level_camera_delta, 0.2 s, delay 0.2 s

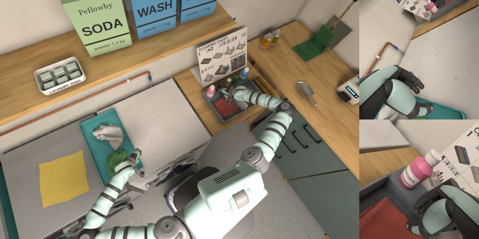R 354 1172 669, 1 100 -2, -53 3 85, 25, tips 13 21 104, 18 58 105, 3 59 105. L -183 1092 222, 0 100 0, -15 0 -99, 30, tips 13 -18 105, 18 -61 105, 3 -61 105. Base. Camera 1234, 4 92 39, 100 -4 0

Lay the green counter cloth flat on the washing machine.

R511455480502500502499t500500500i500501501m500499500 L500500499500500500501t500500500i500500500m500500500 B500500500
